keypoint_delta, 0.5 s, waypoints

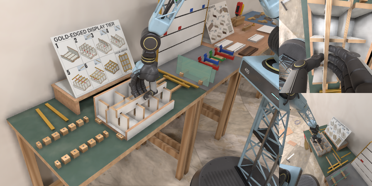R 38 633 958, -6 100 6, -72 -8 68, 5, tips 0 -14 174, 30 14 177, 0 14 177, -30 15 177. Base. Camera 768, 2 55 84, 100 -3 0

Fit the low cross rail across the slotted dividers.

R500509499496500503504501496t500536478i500479490m500480491r500479491 B500500500
